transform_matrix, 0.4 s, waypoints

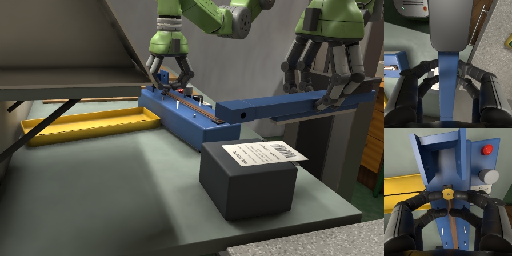R 526 -19 77, 0 2 -100, -99 11 0, 16, tips 19 -15 130, 18 17 130, -18 10 128, -18 -9 129. L 483 396 160, 0 0 -100, 1 100 0, 29, tips 18 22 146, 18 -23 146, -18 -23 146, -18 22 146. Base. Camera 926 731 292, -50 -79 -35, -85 52 5
right matrix: -0.108 -0.994 0.005 0.526 -0.994 0.109 0.024 -0.019 -0.025 -0.002 -1.000 0.077; gripper: 0.016; thumb: 0.019 -0.015 0.130; index: 0.018 0.017 0.130; middle: -0.018 0.010 0.128; ring: -0.018 -0.009 0.129
left matrix: -1.000 0.007 0.001 0.483 0.007 1.000 -0.002 0.396 -0.001 -0.002 -1.000 0.160; gripper: 0.029; thumb: 0.018 0.022 0.146; index: 0.018 -0.023 0.146; middle: -0.018 -0.023 0.146; ring: -0.018 0.022 0.146
base: 0.000 0.000 0.000

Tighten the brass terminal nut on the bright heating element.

right matrix: -0.231 -0.973 0.011 0.528 -0.972 0.232 0.027 -0.020 -0.029 -0.005 -1.000 0.076; gripper: 0.021; thumb: 0.019 -0.019 0.130; index: 0.018 0.019 0.131; middle: -0.018 0.016 0.130; ring: -0.018 -0.016 0.130
left matrix: -1.000 0.007 0.001 0.483 0.007 1.000 -0.001 0.396 -0.001 -0.001 -1.000 0.161; gripper: 0.014; thumb: 0.018 -0.011 0.129; index: 0.019 0.023 0.118; middle: -0.017 0.023 0.118; ring: -0.017 -0.024 0.117
